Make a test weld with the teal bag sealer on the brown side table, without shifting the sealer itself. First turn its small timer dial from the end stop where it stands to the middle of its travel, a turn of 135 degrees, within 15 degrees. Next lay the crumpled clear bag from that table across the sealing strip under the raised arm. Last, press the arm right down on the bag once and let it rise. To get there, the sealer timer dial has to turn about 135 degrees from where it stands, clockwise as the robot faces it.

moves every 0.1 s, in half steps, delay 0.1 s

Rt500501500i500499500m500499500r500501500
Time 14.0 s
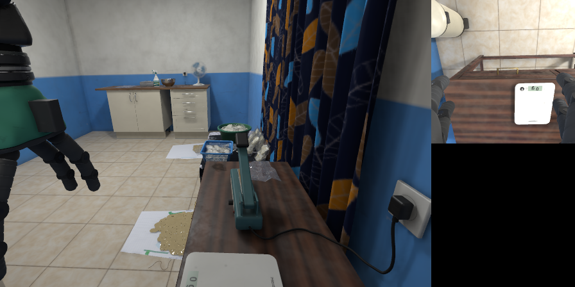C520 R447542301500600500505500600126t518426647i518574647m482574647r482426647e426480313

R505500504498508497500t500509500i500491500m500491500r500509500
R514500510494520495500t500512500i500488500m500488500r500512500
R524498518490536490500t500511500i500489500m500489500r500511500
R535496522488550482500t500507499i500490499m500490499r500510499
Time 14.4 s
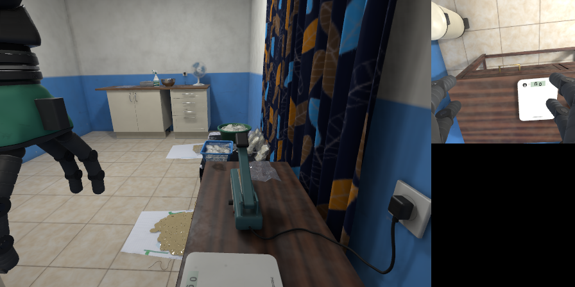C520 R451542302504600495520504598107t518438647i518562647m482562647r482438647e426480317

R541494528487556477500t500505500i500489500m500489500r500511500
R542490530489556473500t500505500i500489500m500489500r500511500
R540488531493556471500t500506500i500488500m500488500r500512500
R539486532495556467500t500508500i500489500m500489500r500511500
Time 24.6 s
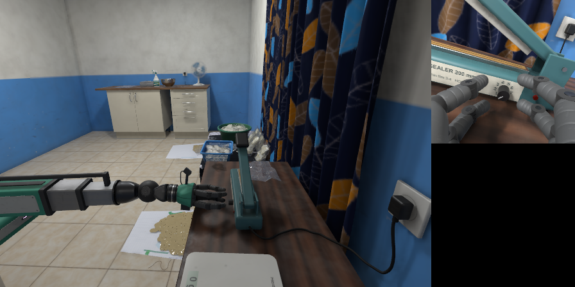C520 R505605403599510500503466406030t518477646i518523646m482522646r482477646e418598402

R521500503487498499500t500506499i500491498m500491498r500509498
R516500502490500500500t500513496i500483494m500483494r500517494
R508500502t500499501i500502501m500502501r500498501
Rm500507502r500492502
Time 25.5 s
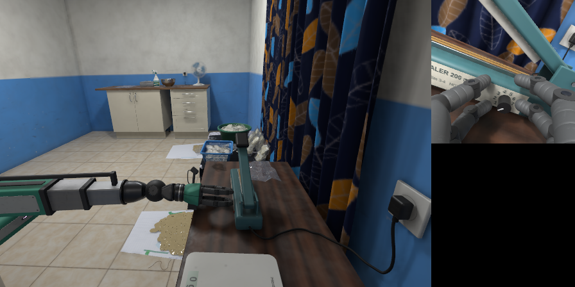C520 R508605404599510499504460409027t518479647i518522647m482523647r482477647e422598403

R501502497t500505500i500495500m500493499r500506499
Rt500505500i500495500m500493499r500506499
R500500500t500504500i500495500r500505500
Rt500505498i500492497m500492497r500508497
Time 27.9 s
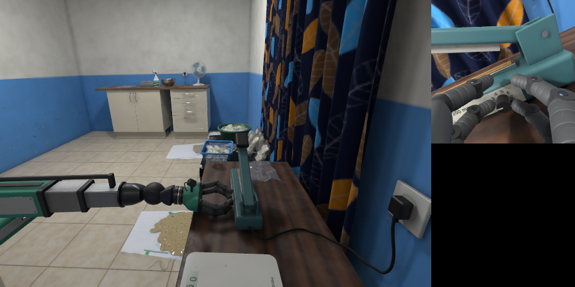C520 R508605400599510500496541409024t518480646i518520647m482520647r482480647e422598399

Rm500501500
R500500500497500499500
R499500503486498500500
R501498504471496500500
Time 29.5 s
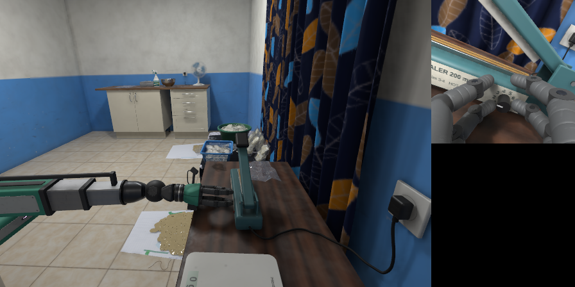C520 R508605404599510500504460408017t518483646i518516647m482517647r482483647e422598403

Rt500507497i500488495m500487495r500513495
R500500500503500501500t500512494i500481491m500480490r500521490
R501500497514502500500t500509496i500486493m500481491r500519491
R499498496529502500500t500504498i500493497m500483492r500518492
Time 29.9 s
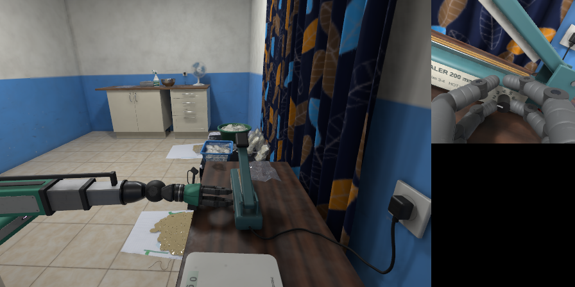C520 R508605404599510500504462408000t518491643i518503642m482515646r482485646e422598402

R498498494540504499500t500497502i500503502m500492497r500509497
R499498491548506499500t500494503i500508504m500497499r500503499
R499500491549506501500t500495502i500507503
R499500491549504501500t500501500i500500499m500491497r500510497
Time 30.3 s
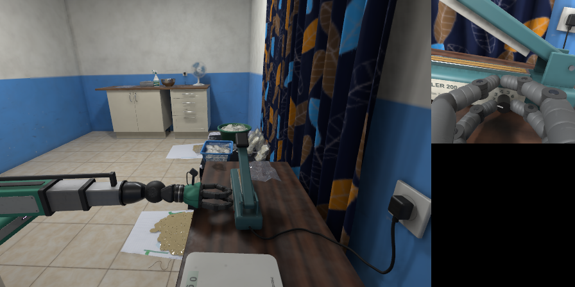C520 R508604402600510500500493400005t518487645i518508644m482516646r482484646e422598401

R500500493549504501500t500506497i500491496m500485494r500515494
R500502493547506502500t500507497i500490495m500484493r500517493
R500502493543504502500i500494497m500485494r500516493
R498502494534504501500t500499500i500501500m500489496r500511496
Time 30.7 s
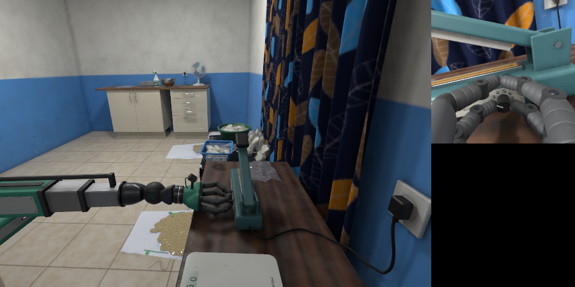C520 R508605401599510500497529404000t518491643i518503642m482515646r482485646e422598399

R499500496520502501500t500495502i500508503m500497499r500504499
R499500498t500495502r500503499
Rt500495502i500508503m500498499r500501499
R500500500t500494501i500509502m500502500r500497500
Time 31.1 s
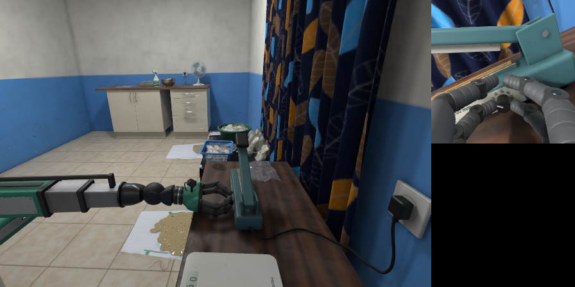C520 R508605400599510500496541409008t518486645i518510644m482516646r482484646e422598399

Rt500493501i500510502m500505500r500495500
Ri500508501m500505500r500495500
hold
hold
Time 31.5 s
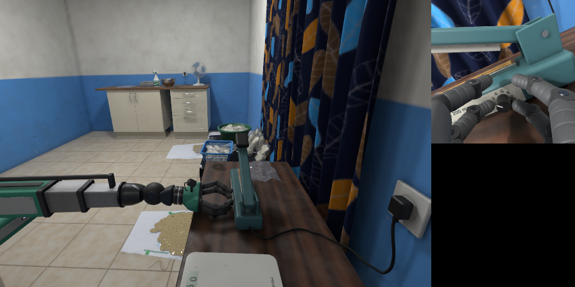C520 R508605400599510500496541409025t518479646i518520646m482521646r482480646e422598399

hold
R499500503481500501500
R501500504461498500500
R500498507448496499500
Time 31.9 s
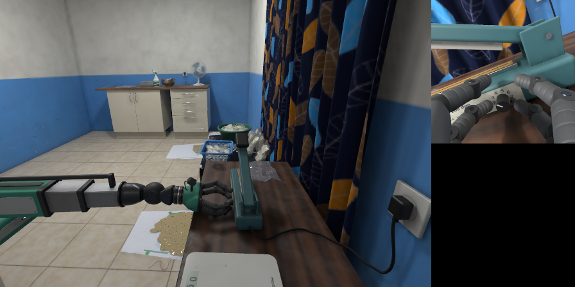C520 R508605400599510499496527404027t518479646i518521646m482522647r482478646e422598400

R500498510441494499500
R501500512437494500500
R501502509438494501500
R500502507445494501500
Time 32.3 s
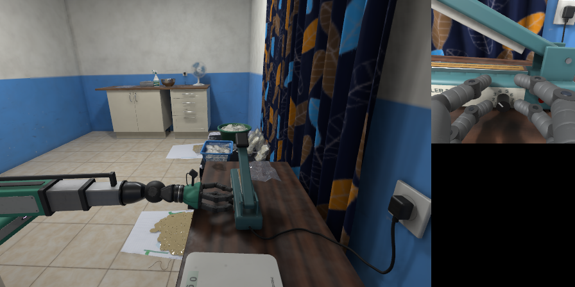C520 R508605403599510499501481402027t518479646i518521646m482522647r482478646e422598402

R500500507457494500500t500504500i500496500m500496500r500503500
R501500504476496500500t500505500i500495500m500495500r500504500
Rt500505500m500495500
Rt500504500i500495500m500495500r500504500
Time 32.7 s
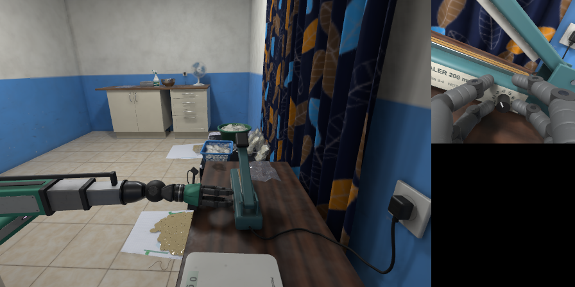C520 R508605403599511499504461408018t518483646i518517646m482517647r482482646e422598402

Rr500504500
Rt500502499i500497499m500497499r500502499
R500500500503502501500t500505498i500492497m500491496r500508497
R501500497517502500500t500509496i500487494m500485493r500514494
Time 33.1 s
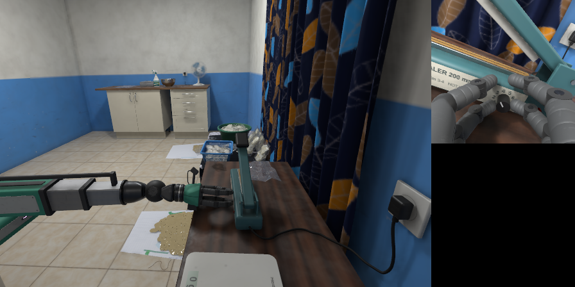C520 R508605403599511499503462408009t518487645i518512645m482515646r482484646e422598403

R498498494536504500500i500488495m500485494r500515495
R499498491550506499500i500494497r500513495
R499500491558506499500t500499501i500501501m500491497r500508497
R499500491560506500500t500495502i500507503m500497499r500502499
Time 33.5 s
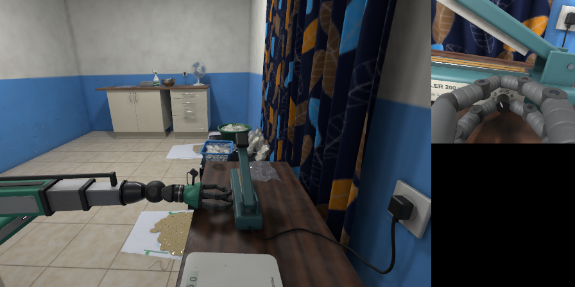C520 R508605402599510499500496400000t518492644i518505643m482515646r482484646e422598401

R499500491560506500500t500494503i500509504m500499501r500502501
R499502491554506502500i500507503
R500502493544506501500r500503501
R501502497524504500500m500497499r500504500
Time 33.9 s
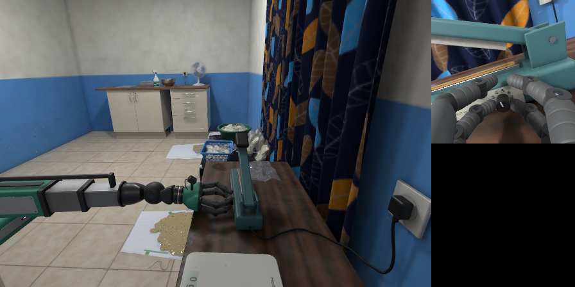C520 R508605400599511499495536407011t518486647i518513646m482516648r482484647e422598400

R502500499507500500500t500496500i500505500m500501499r500500499
Rt500492500i500508500m500505499r500496499
R502500499500500500500m500506499r500494499
hold
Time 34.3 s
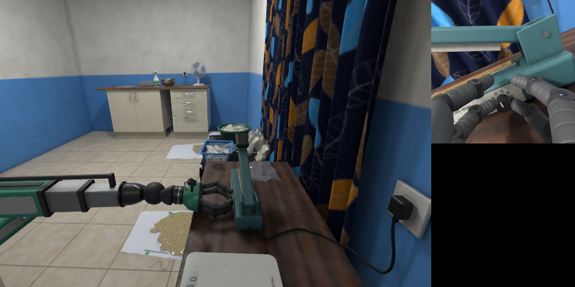C520 R508605400599511499495540408025t518479647i518520646m482520647r482481647e422598400

Rt500499500m500502500
Rr500499500
R497500499
R493500500496500501500
R487500502490500500500t500496500i500504500m500504500r500496500
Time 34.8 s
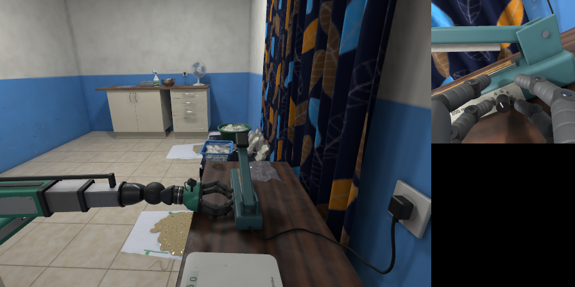C520 R508605400599511499495539408027t518478647i518521647m482522647r482478647e421598400

R481500504483498500500t500488500i500513500m500512500r500488500
R476498504473496499500t500486500i500515500m500514500r500486500
R477498506466496499500i500511500m500511500
R480500506463496499500
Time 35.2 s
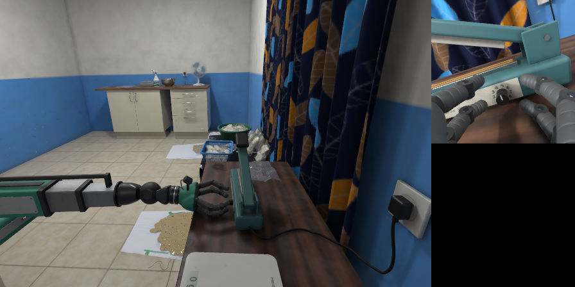C520 R503605401599510499497523403052t518466647i518534647m482533647r482467647e417598400

R485500506466496499500
R488500503474498501500
R494500502486500500500r500499500
hold
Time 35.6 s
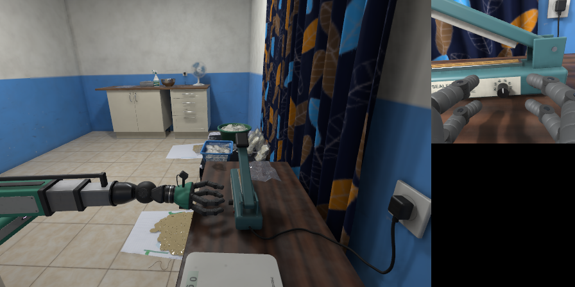C520 R500605402599510499499501400057t518464647i518537647m482537647r482464647e414598401

R500500500
hold
hold
R500490500e499492498
R500476500e499476498
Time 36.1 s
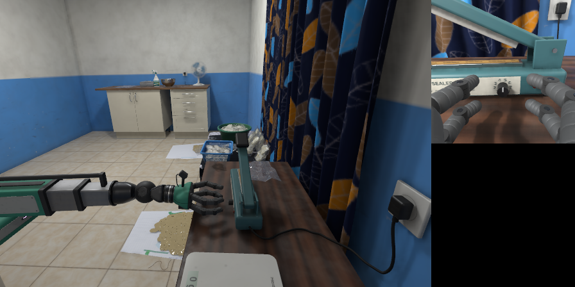C520 R500604402599510499499500400057t518463647i518537647m482537647r482463647e414598401

R500460500e499464498
R500450500e499458498
R500442500e499456498
R500446500e499456498
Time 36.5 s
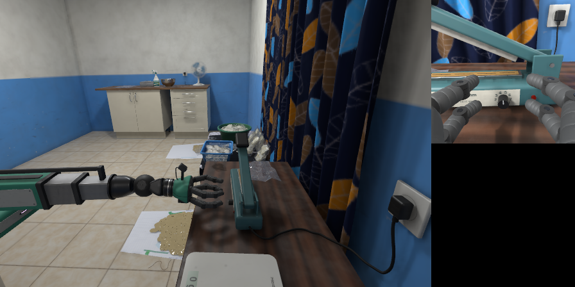C520 R500595402600509499499500400057t518463647i518537647m482537647r482463647e414589401

R500452500e499458498
R500452500e499458498
R500456500e499458498
R500470500e499462498
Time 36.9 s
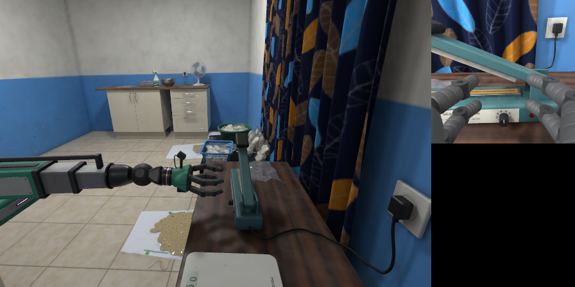C520 R500585402600509499499500400057t518463647i518537647m482537647r482463647e414579401

hold
R500498500
hold
hold
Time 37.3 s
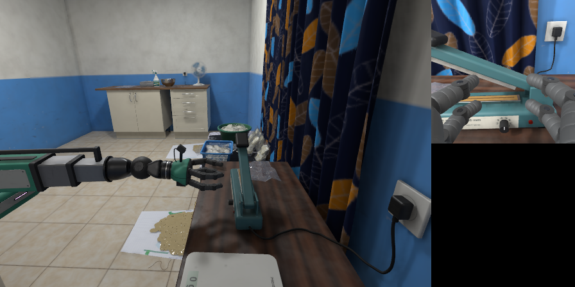C520 R500582402599510499499500400057t518463647i518537647m482537647r482463647e414576401

R499500503500498500500
R499502513500496500500
R496504527499494503500
R498504543499490503500
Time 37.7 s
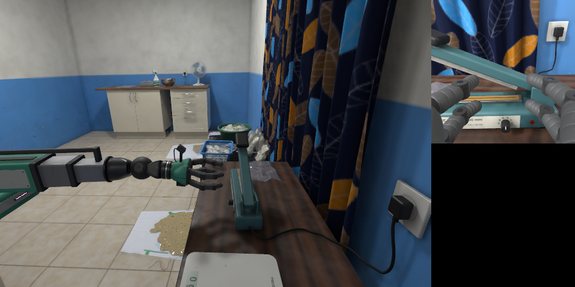C520 R500583404599510501501500400057t518463647i518537647m482537647r482463647e414576403

R498502554499486503500
R498502562500486500500
R497500560502486499500
R496498558502486499500
